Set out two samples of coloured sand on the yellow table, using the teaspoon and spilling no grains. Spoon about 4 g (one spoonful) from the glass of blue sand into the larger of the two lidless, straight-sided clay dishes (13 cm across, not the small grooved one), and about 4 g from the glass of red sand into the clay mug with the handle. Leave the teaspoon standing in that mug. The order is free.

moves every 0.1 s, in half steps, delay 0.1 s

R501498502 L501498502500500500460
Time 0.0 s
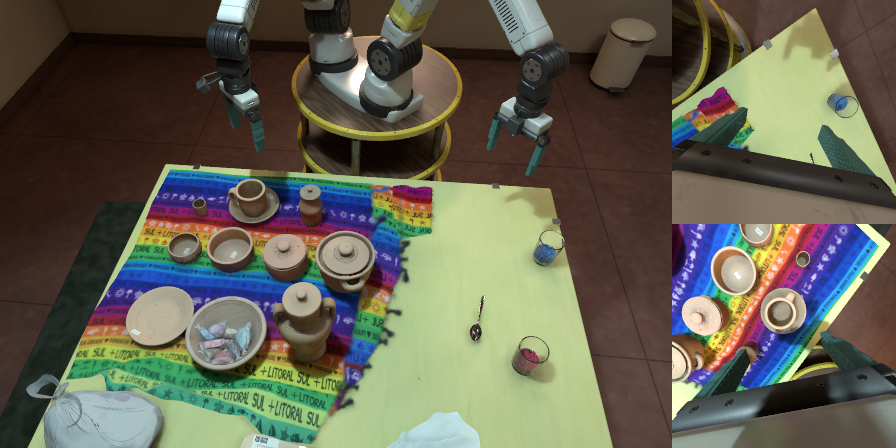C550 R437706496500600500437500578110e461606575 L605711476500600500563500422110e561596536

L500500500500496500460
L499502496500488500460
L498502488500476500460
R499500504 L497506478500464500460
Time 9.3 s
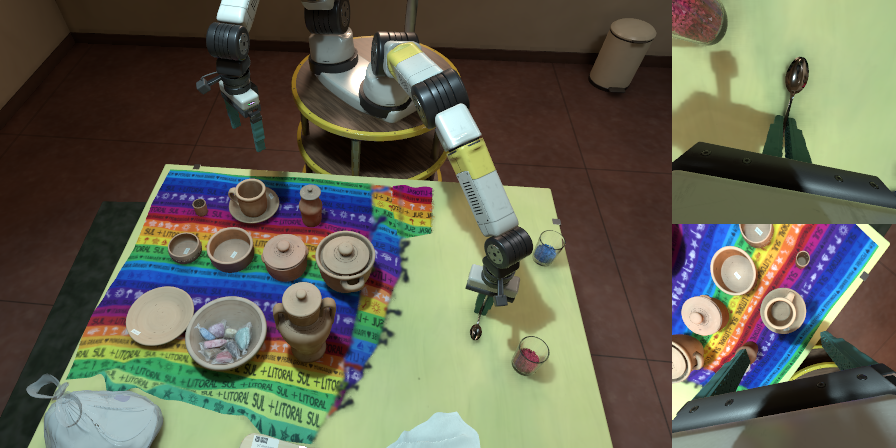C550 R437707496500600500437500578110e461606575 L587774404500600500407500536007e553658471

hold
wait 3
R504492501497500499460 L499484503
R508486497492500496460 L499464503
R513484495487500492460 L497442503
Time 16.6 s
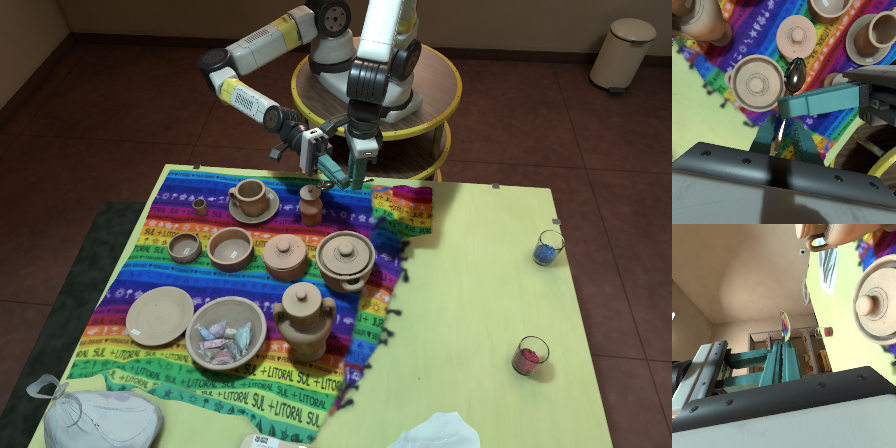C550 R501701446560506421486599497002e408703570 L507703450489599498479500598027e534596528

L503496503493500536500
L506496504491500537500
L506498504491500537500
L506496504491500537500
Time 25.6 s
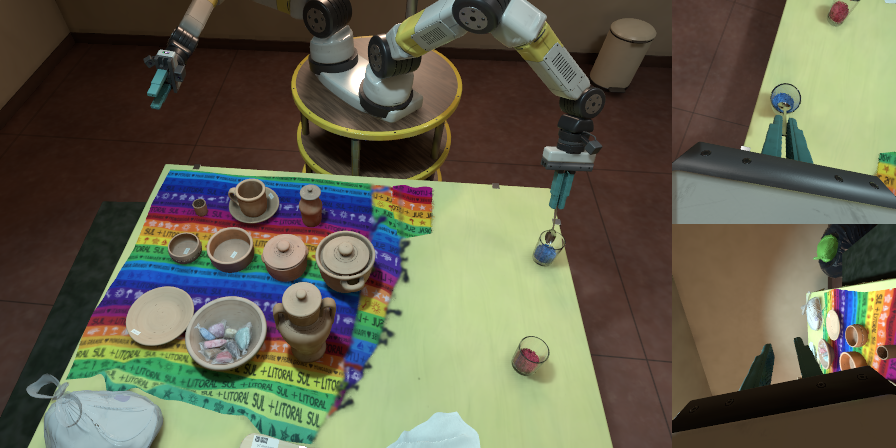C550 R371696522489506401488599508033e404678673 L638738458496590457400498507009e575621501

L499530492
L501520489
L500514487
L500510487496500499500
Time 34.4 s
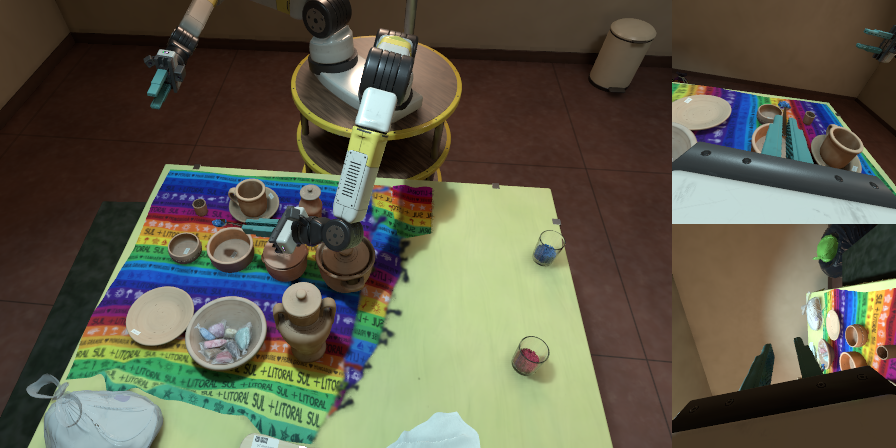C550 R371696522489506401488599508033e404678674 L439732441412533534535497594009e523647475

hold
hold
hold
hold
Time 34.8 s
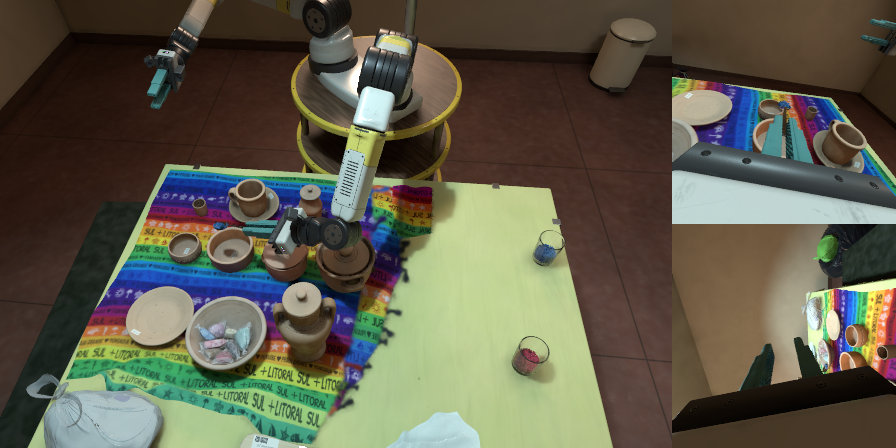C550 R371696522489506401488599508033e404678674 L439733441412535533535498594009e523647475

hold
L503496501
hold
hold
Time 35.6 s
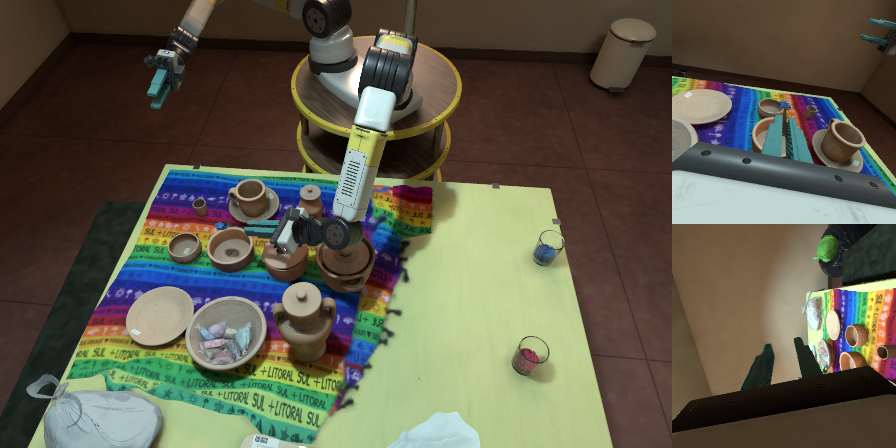C550 R371696522489506401488599508033e404678673 L440734441412535533534497594009e523647475

L500516506492500477500
L491518505488500472500
L491520505488500470500
L489518506488500470500
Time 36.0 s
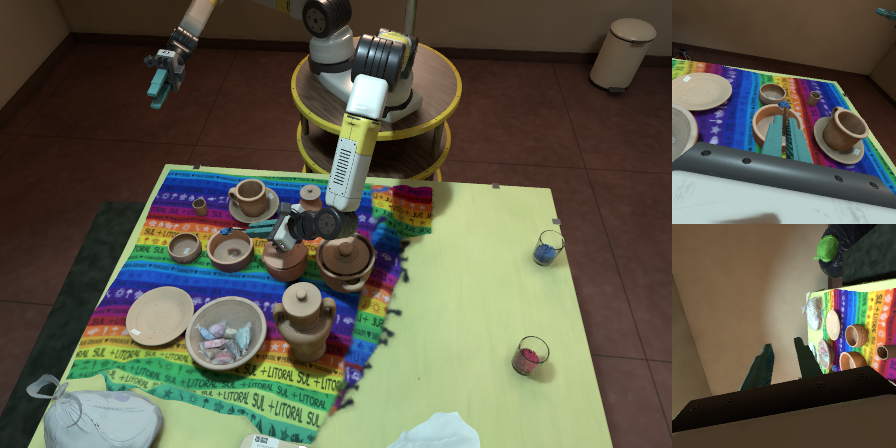C550 R371696522489506401488599508033e404678674 L440738442420551531534497594009e520642478

L487514506488500472500
L487514506490500472500
L489512506490500472500
L487510506488500472500
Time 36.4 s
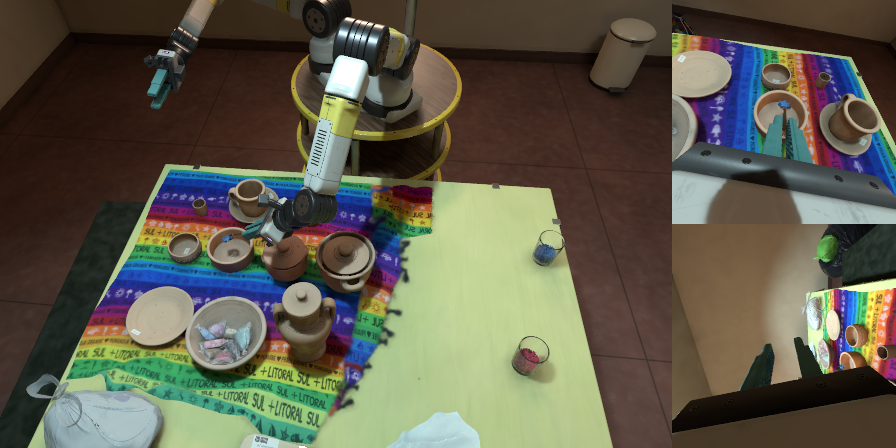C550 R371696522489506401488599508033e404678673 L437742443435571525534497594009e508634486

L487508506488500470500
L487504506488500470500
L486500507488500472500
L484496508488500470500
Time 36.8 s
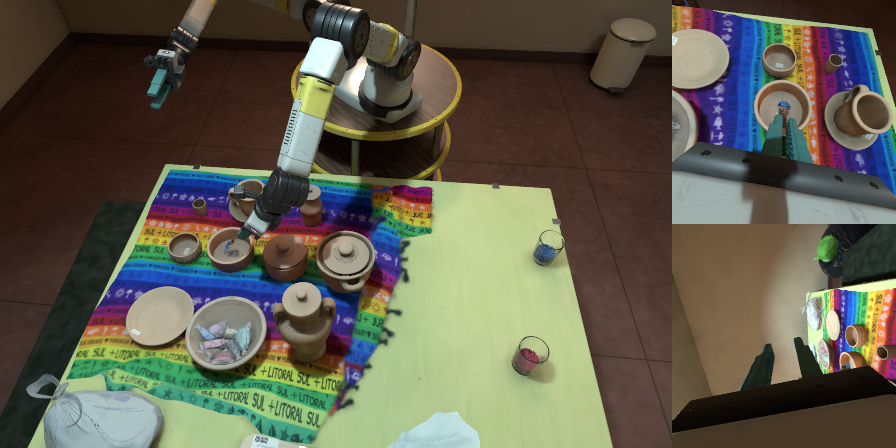C550 R371696522489506401488599508033e404678674 L433743445452586518533498594009e497630494

L480492509486500467500
L479490512488500464500
L478490510488500466500
L483492506489500474500
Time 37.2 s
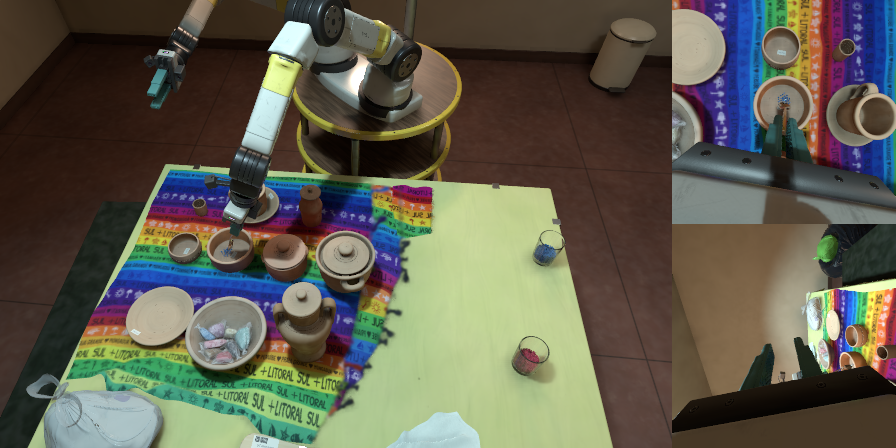C550 R371696522489506401488599508033e404678674 L428741446476596510533499594009e483630505

L493494504492500482500
L506490500
L514484497500500500500
L525472492503500508500
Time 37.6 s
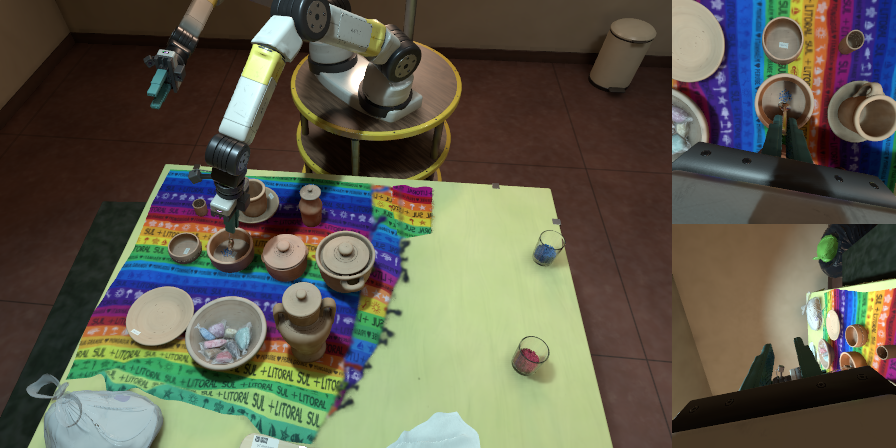C550 R371696523489506401488599508033e404678674 L428739447483598506533500595009e479630509

L530462490506500513500
L538454487508500518500
L540454486508500523500
L526468491506500517500
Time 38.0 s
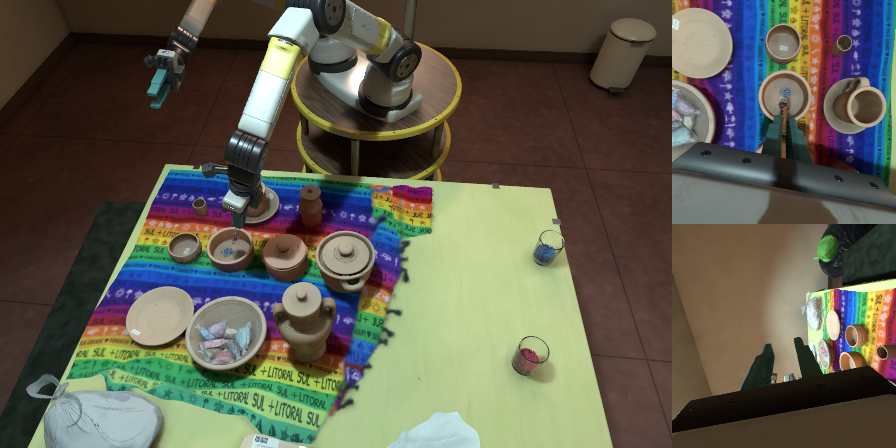C550 R371696523489506401488599508033e404678674 L435730444471595511533499594009e491623506

hold
hold
hold
R503498501
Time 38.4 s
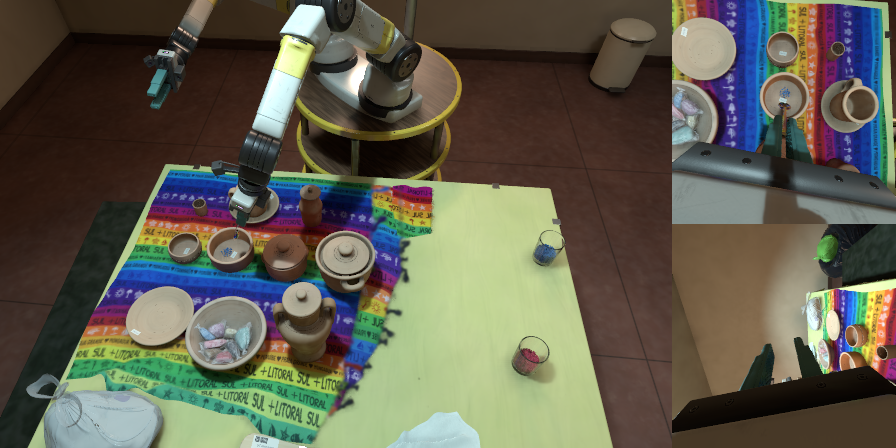C550 R371696522489506401488599508033e404678673 L436729443468594512533499594009e493622505

hold
L504500499
hold
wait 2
L508486499502500506500
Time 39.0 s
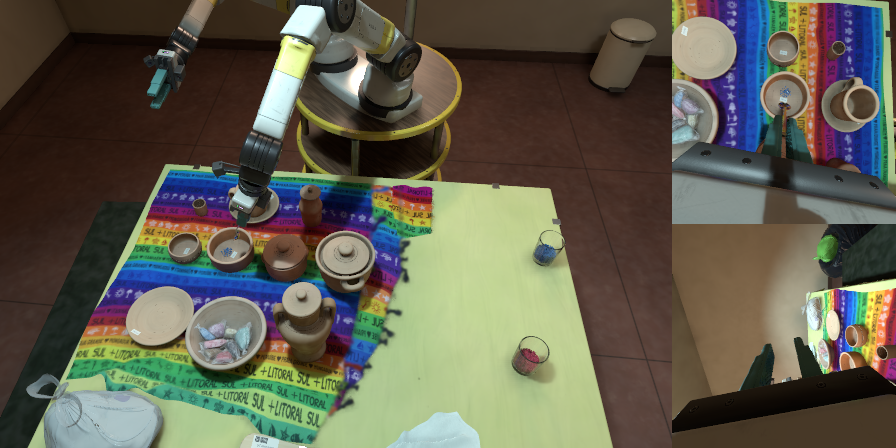C550 R371696523489506401488599508033e404678674 L437729443468594512533499594009e493622505

L518472496503498509500
L535462490505494515500
L552456486506490519500
R504498499 L573454479506484519500
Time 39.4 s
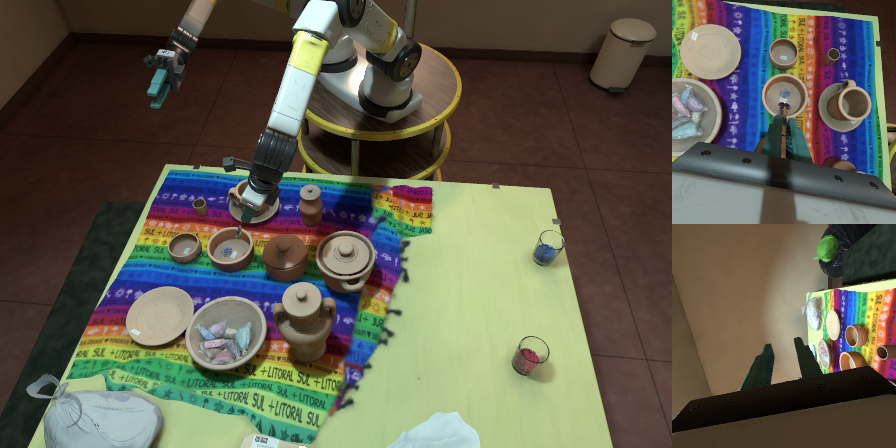C550 R371696523489506401488599508033e404678674 L442723442460591513530499595009e498620504

L585458477506480517500
L593466475505478515500
L597470475502478512500
L599476474501476510500
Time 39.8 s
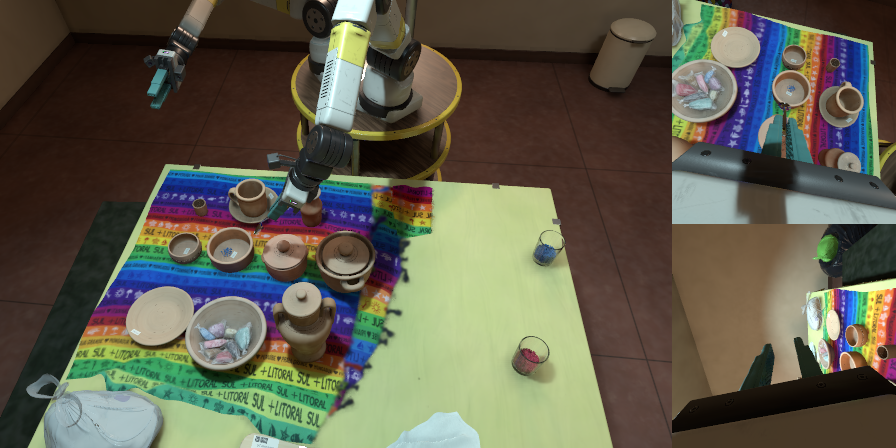C550 R371696522489506401488599508033e404678673 L463714436446584508513499599009e517612504

L600480476501474508500
L602484476500472506500
L602484476500472506500
R501498502 L602488476499472504500
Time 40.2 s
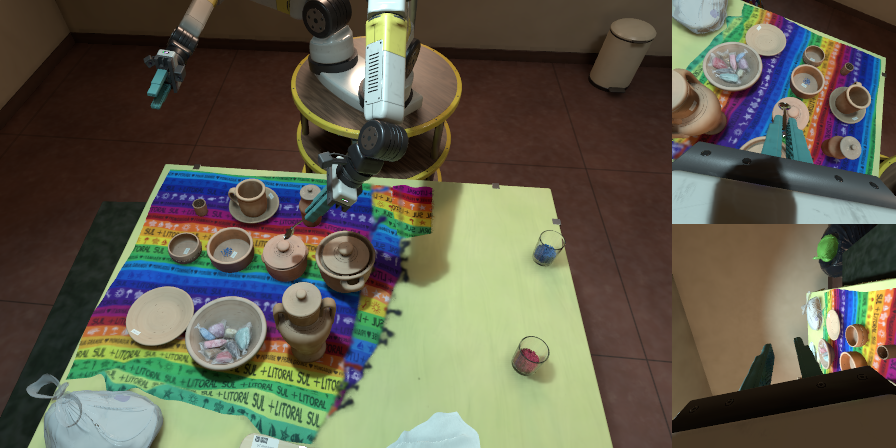C550 R371696522489506401488599508033e404678673 L485710430441581496492499600009e528608507

L604490475501470504500
L605492474501470502500
L605494473499470503500
L605496473498468501500
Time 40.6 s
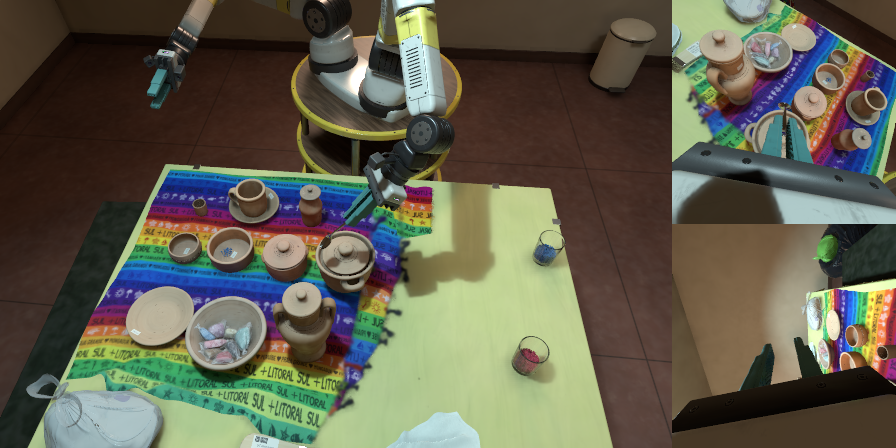C550 R371696522489506401488599508033e404678673 L505709425441579484472498596009e534606508

L604498471500468500500
L604498471500468500500
L603500469500468500500
L605500468500466500500e513510487
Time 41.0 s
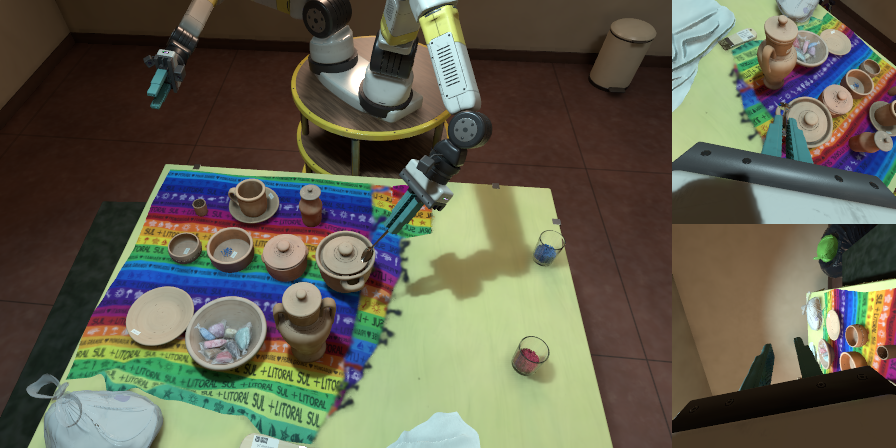C550 R371696522489506401488599508033e404678673 L531708417447579469447498585009e541607507

L605500468500466500500
L605498466497466499500
L605500466497466499500
L604502464500466500500
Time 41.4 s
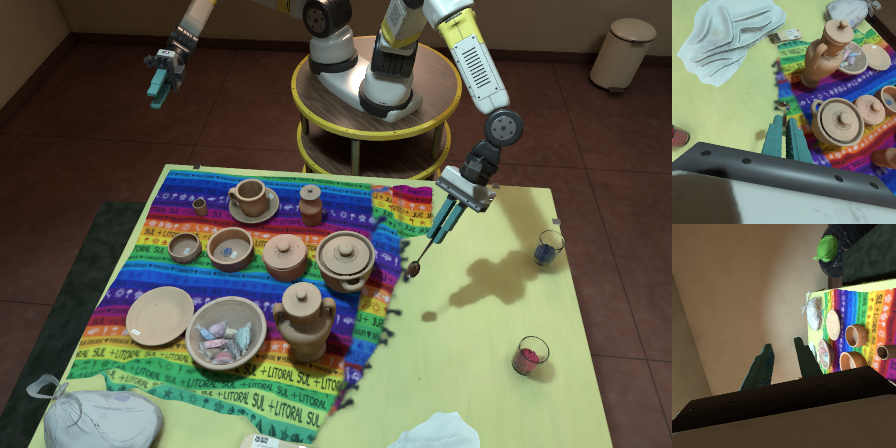C550 R371696522489506401488599508033e404678673 L551708410456579458429498570009e543609505

L603502461502464499500
L603506461501464497500
L602508459501466497500
L601512457501466497500
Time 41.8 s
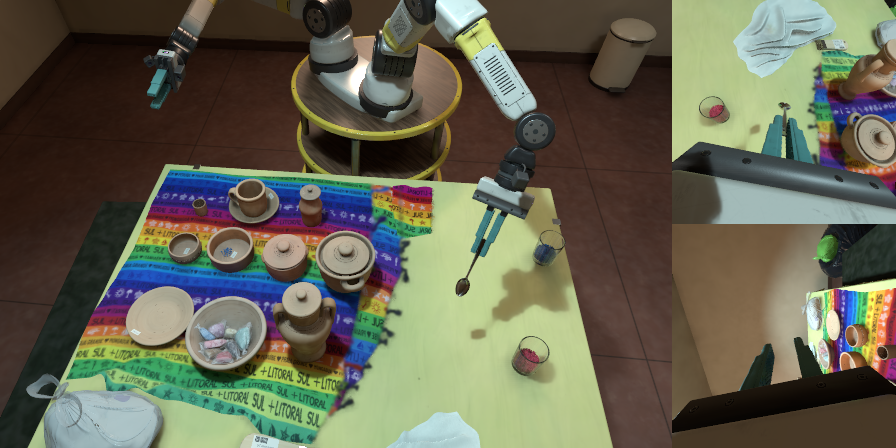C550 R371696522489506401488599508033e404678673 L577710400471580448411498546009e548616497

L599518456503464497500
L594524455505466496500
L590530454507468496500
L573536460508474497500
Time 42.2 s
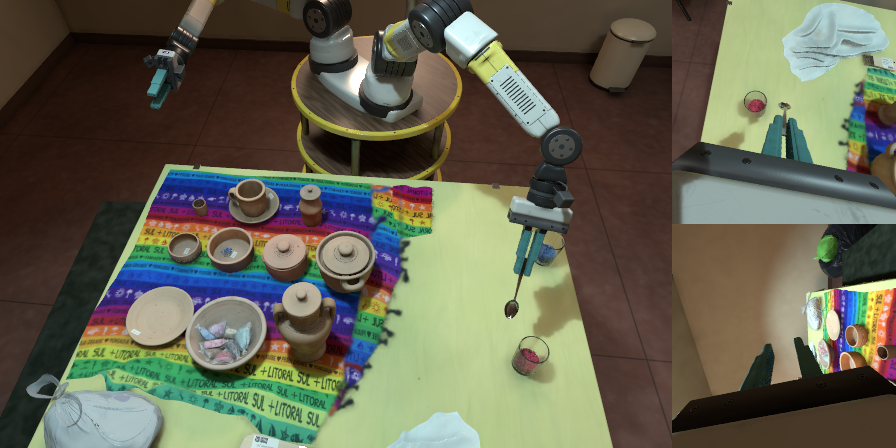C550 R371696522489506401488599508033e404678673 L596715391484583446403498525009e551624490

L554540467509480497500
L533536478509488497500
L513528489506494498500
L506514498502498499500
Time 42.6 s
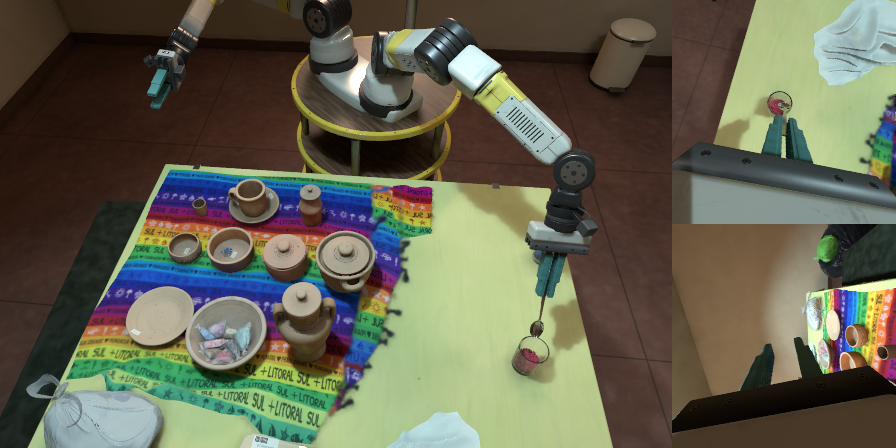C550 R371696522489507401488599508033e404678673 L606723385493587451401499512009e555637481

hold
hold
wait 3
L497496503
hold
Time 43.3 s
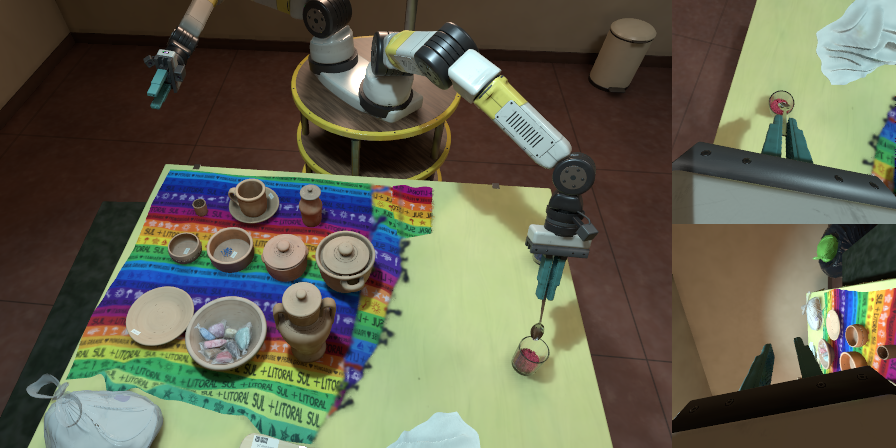C550 R371696522489506401488599508033e404678673 L606724384493587451401499512009e555639480

hold
hold
L506506500500502500500
L512514498501504497500
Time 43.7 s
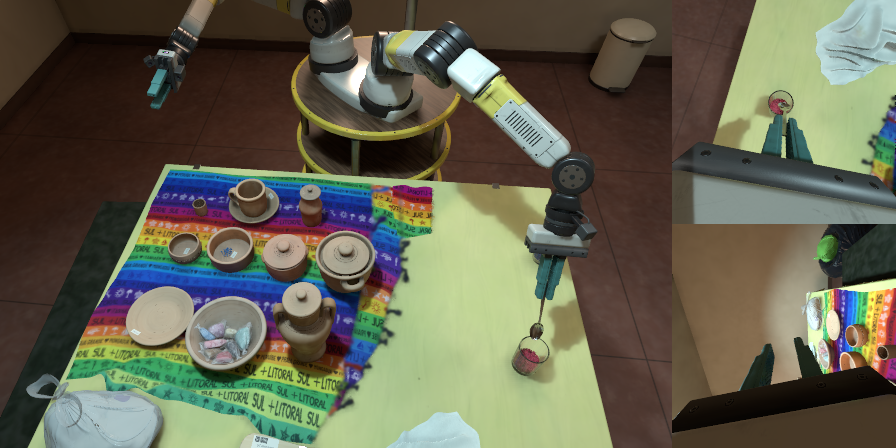C550 R371696522489506401488599508033e404678673 L606724384493587451401499512009e554638480

L509524495506504498500
L502530493510502499500
L500542494508500497500
L501550496506500498500
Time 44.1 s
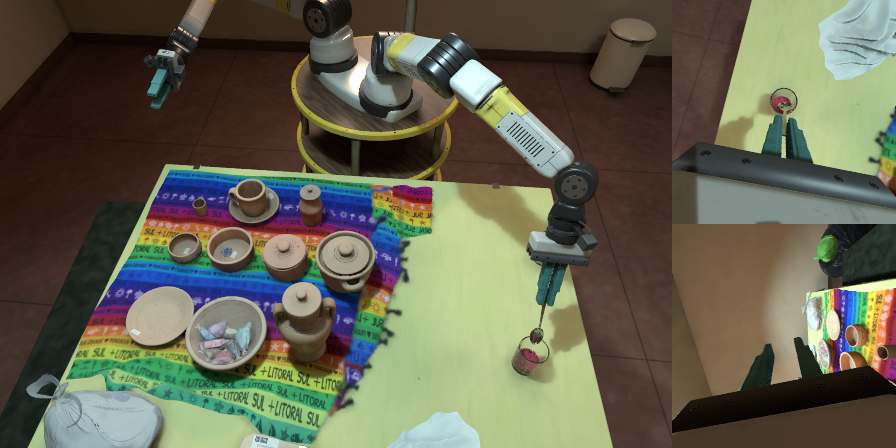C550 R371696522489506401488599508033e404678673 L607729383493589456401499514009e557645477

L501552496
L501552496e499536485
L500542494
L499530490
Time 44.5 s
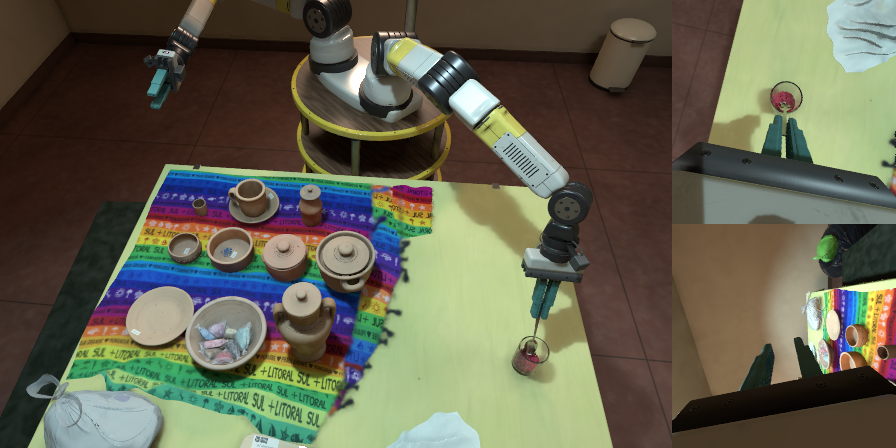C550 R371695522489507401488599508033e404678673 L607741381494591458401500514009e557653474

L499518490
L499514490
L499508490496500501500
L499506492490500501500
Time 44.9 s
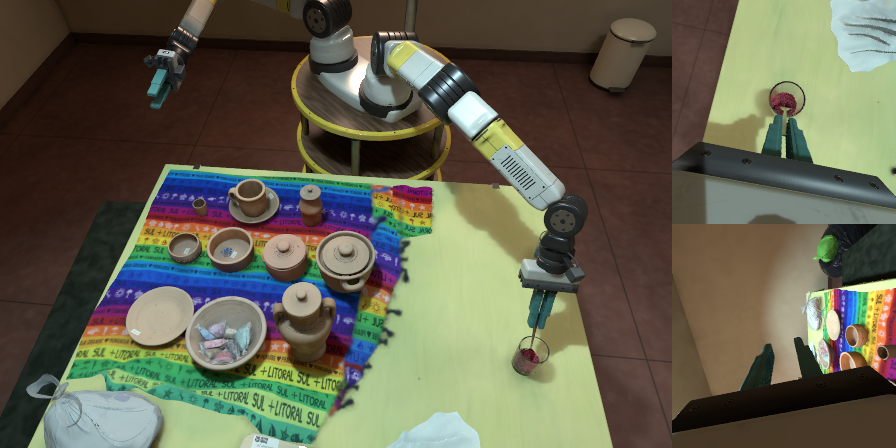C550 R371696522489507401488599508033e404678673 L607747378494590458401500514009e559658472

L498506494486500503500
L500506500484500503500
L500502506482500502500
L502498512484500501500
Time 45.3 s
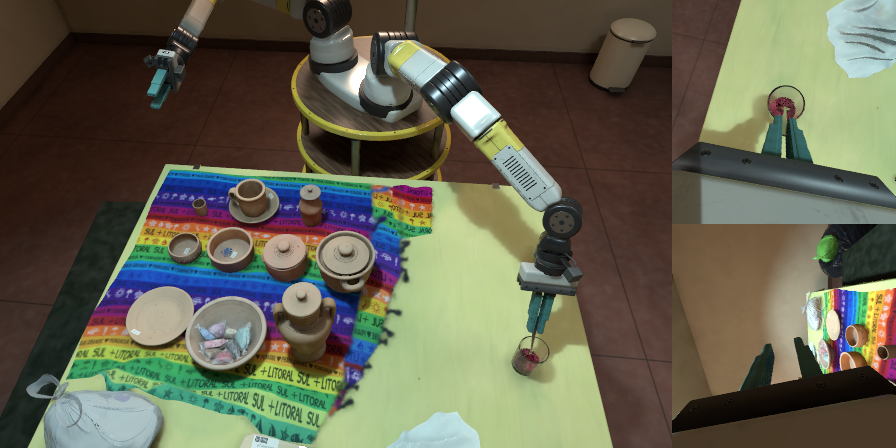C550 R371696522489507401488599508033e404678673 L607749377492586450401500514009e559656473

L502492512486500503500
L502490512486500503500
L502488512488500502500
L503486514490500501500
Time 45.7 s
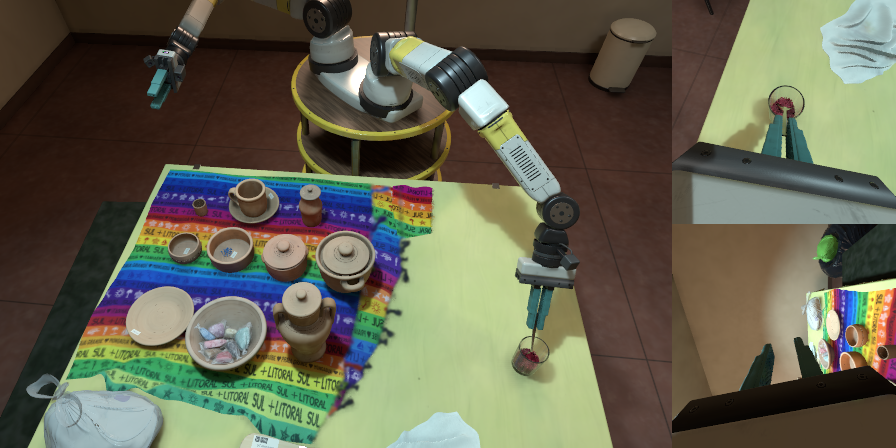C550 R371696522489506401488599508033e404678673 L607748380491579439401500514009e562648477

L500486513492500501500
L502486512490500501500
L502492512484500503500
L503496514479502505500
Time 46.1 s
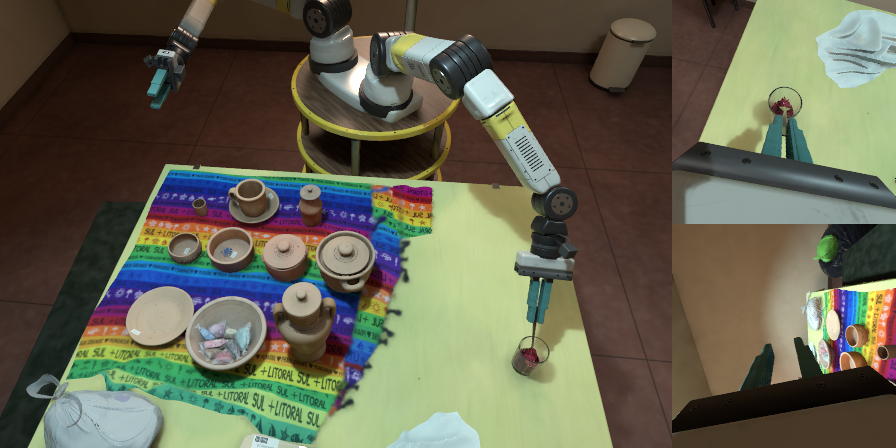C550 R371696522489506401488599508033e404678673 L607745382491574433401500514009e565644480

L501500515474502505500
L503504514470500504500
L503504516468500505500
L503502516466500505500
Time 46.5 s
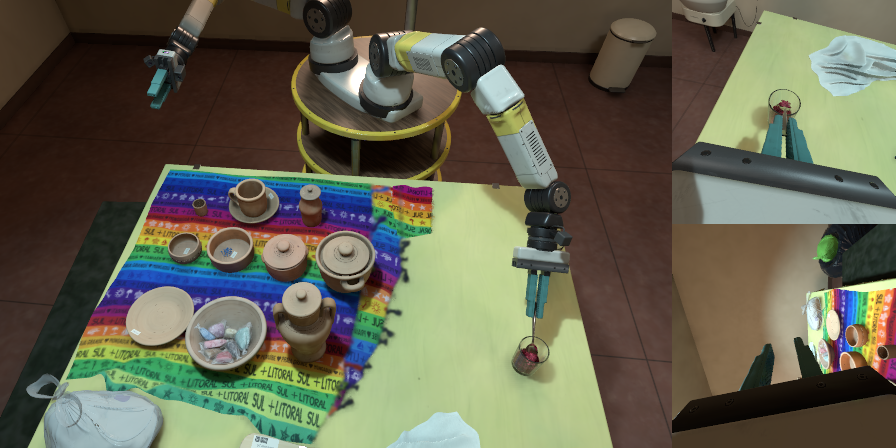C550 R371696522489506401488599508033e404678673 L607746385488559420401500514009e572644482

L503498516466500505500
L503496514466500505500
L502492512468500505500
L503488509470500504500
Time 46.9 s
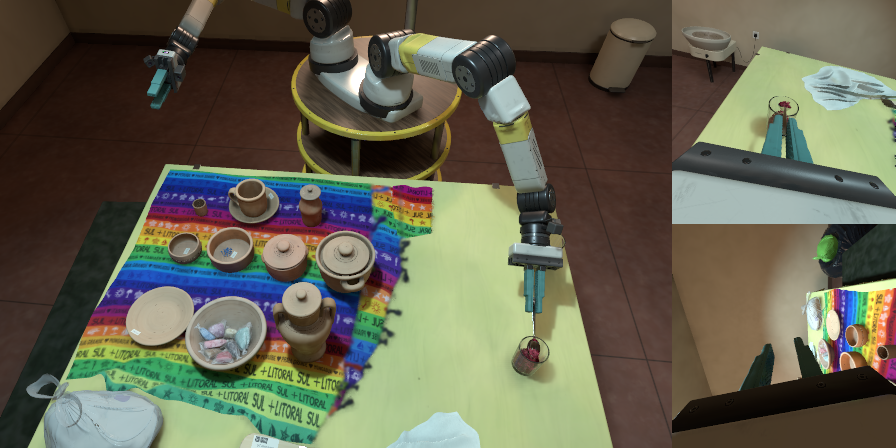C550 R371696522489506401488599508033e404678673 L608746388487536408401499514009e579650482

L503486508474500505500
L502488506474500505500
L500494506473502503500
L500500506475502496500e511546490
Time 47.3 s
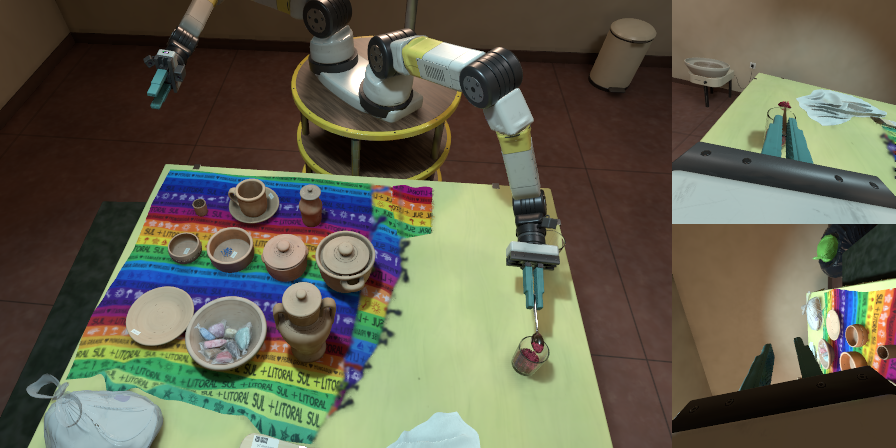C550 R371696522489506401488599508033e404678673 L608744389486519403401499514009e582655482

L501502504479504465500
L501500502486504441500
L499498503499500490500
L501498502509496556500
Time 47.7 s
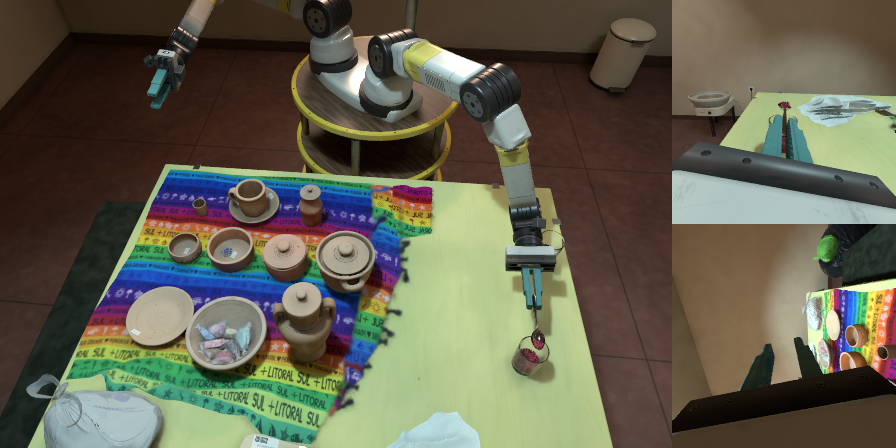C550 R371696522489507401488599508033e404678673 L608744389486508401405525516009e582662480

L503496501512494585500
L501498502511496576500
L499498503501500515500
L501498502492504452500
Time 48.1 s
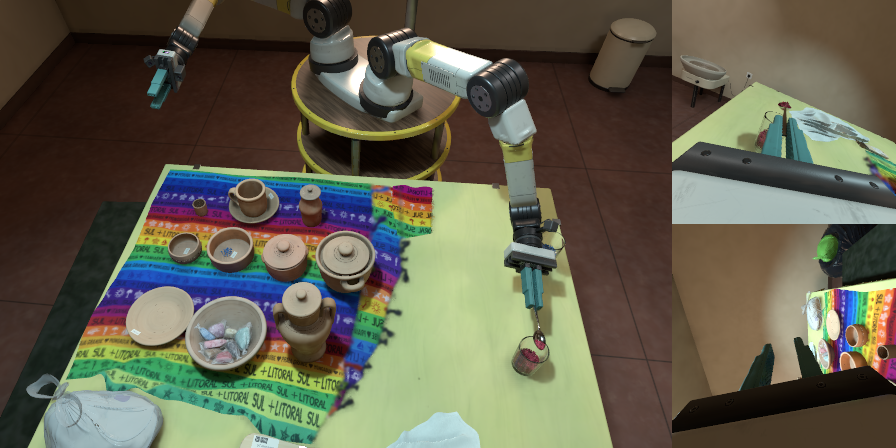C550 R371695522489506401488599508033e404678673 L608744389485508401404474512009e588661483

L499498503492502452500e476502485
Le486502490
L501498502499500498500
hold
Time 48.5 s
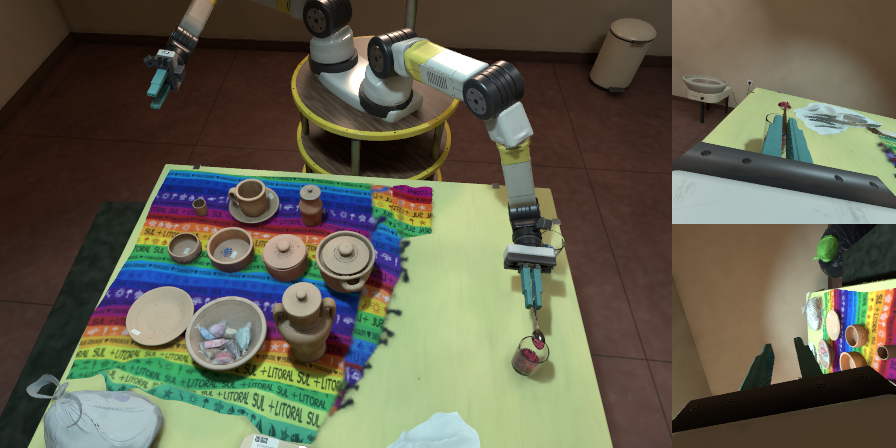C550 R371696522489507401488599508033e404678673 L608744389486507401401500514009e585662481

hold
hold
L501486502
L498474505502502499500
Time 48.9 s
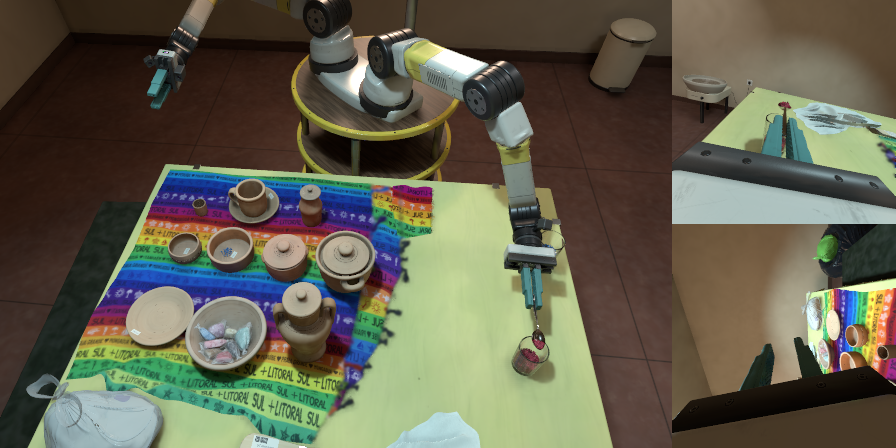C550 R371696522489507401488599508033e404678673 L608744389486507401401500514009e585661481

L491460511502504499500
L485452518502508499500
L472444529502514499500
L457442542502520499500
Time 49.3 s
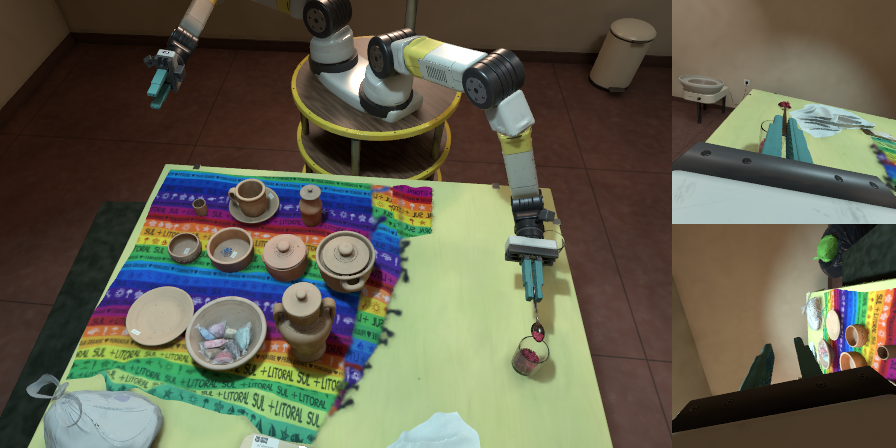C550 R371696522489507401488599508033e404678673 L606736391483509402402500518009e583654483

L441444556502526499500
L429448564502532499500
L422456569502536499500
L416464571502540499500
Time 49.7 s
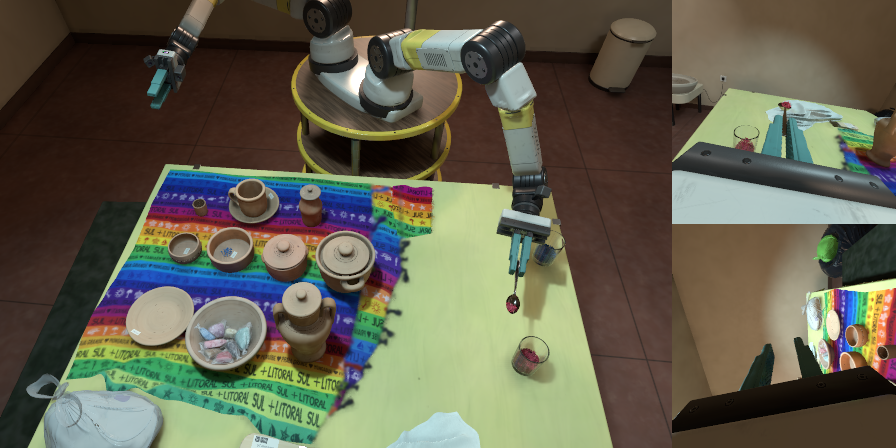C550 R371696522489506401488599508033e404678673 L592723404462511408407500538009e580638490

L414472570500540500500e484474510
L413476568500538500500
L411480567500538500500
L413484566500540500500
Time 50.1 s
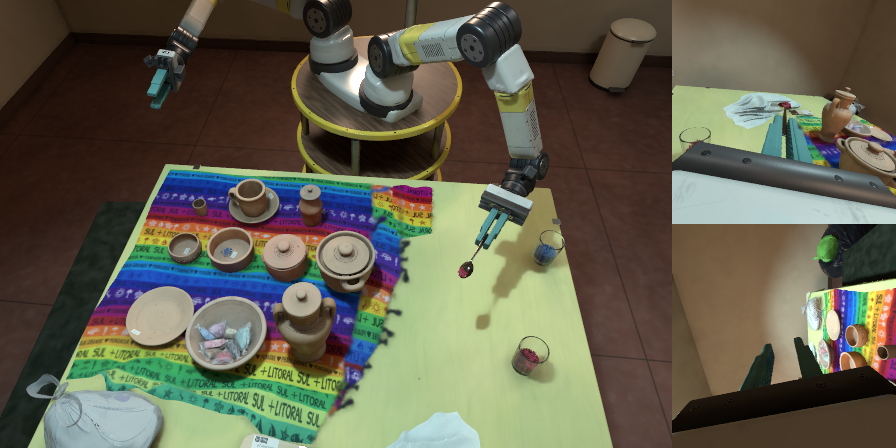C550 R371696522489506401488599508033e404678673 L575718417441512420419500559009e577633492

L409488563500540500500
L407492562500538500500
L404496560500538500500
L404498558500540500500
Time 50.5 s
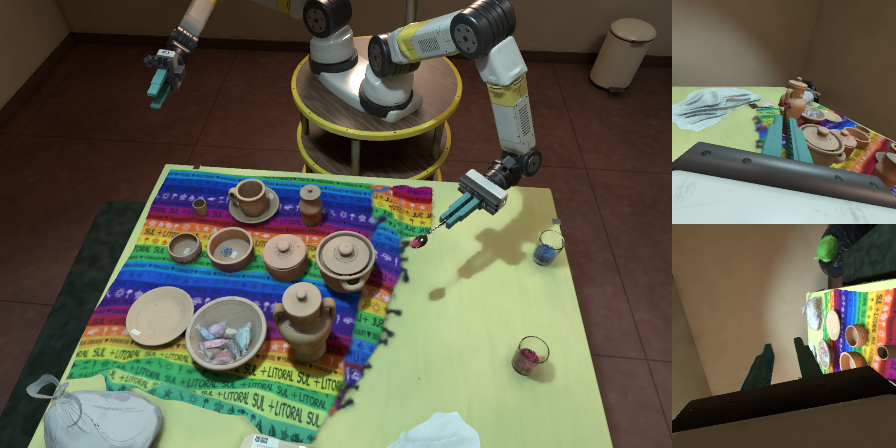C550 R371696522489506401488599508033e404678673 L553716432419513442442500581009e572629493

L403498556501540502500
L402498555501538502500
L400498553498536501500
L402500553498536501500
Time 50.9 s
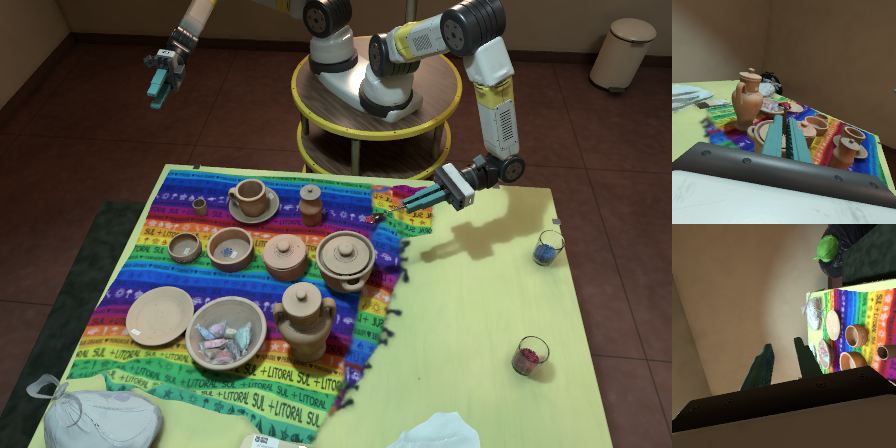C550 R371696522489507401488599508033e404678673 L531715444406513468467500595009e565627491

L403500550500536500500e453496486
L402498548500534500500e449496488
L402498548500532500500
L404498548500532500500
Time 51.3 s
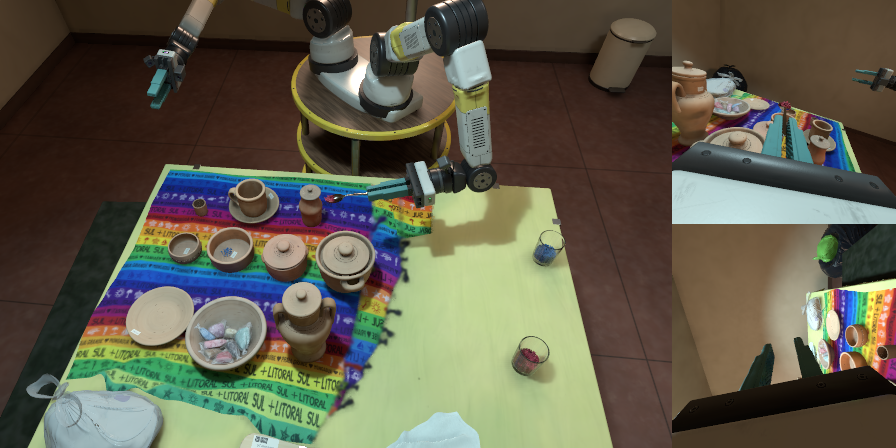C550 R371696522489507401488599508033e404678673 L512715454401513490490500600009e558627489

L404498546500532500500
L405500543500532500500
L405500543500530500500
L405504543500528500500
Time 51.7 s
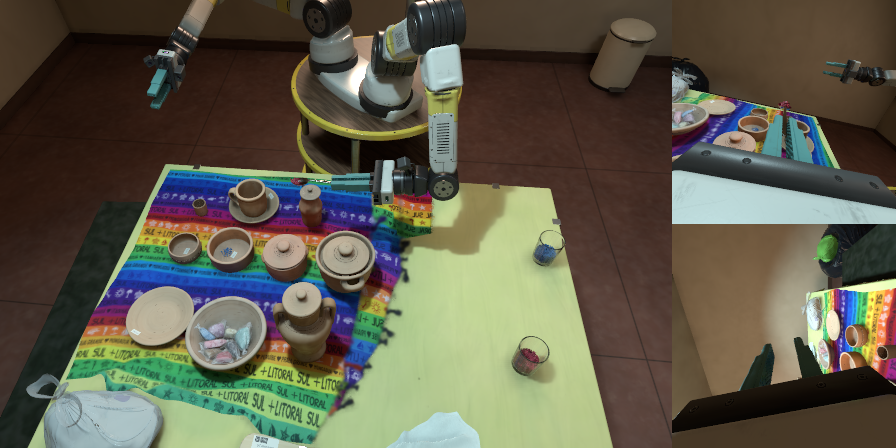C550 R371696522489507401488599508033e404678673 L490715464402513515515500599009e547626487

L405506543500528500500
L407508543500528500500
L409512542499528496500
L412518539495526491500
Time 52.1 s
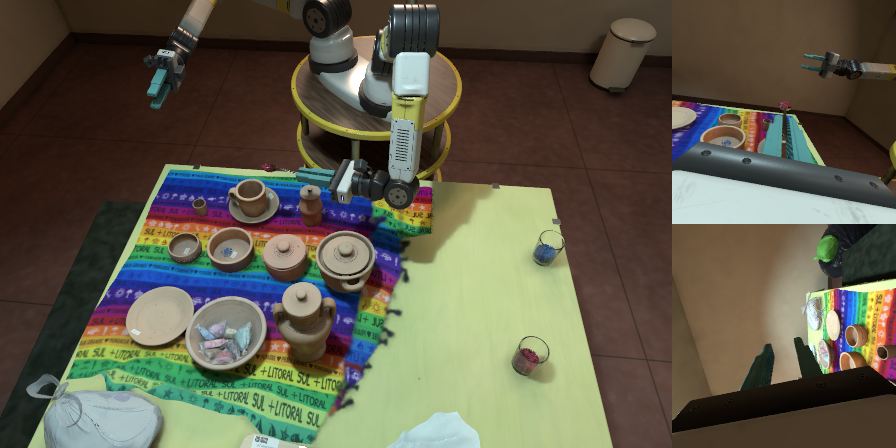C550 R371696522489507401488599508033e404678673 L468717473408513536536500593009e535628485

L430528530491518486500
L457536521489510480500
L480536511489506480500
L495534504490502482500
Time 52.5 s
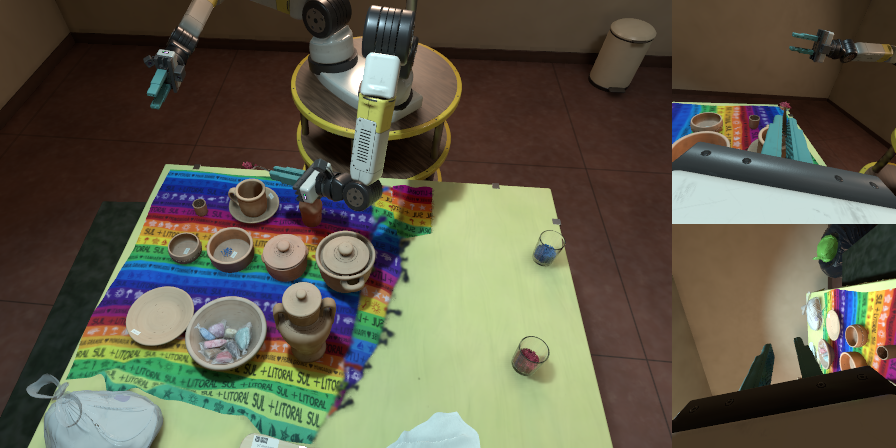C550 R371696522489506401488599508033e404678673 L453723480416524549550500587009e524629486

L501526502492500488500
L499518503495500491500
hold
L502502499
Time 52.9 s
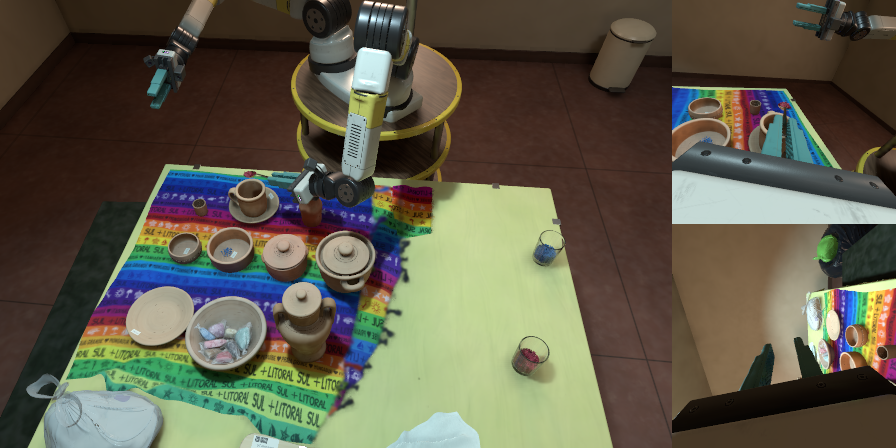C550 R371696522489506401488599508033e404678673 L451730480420535548551500586009e521628487

hold
hold
hold
hold
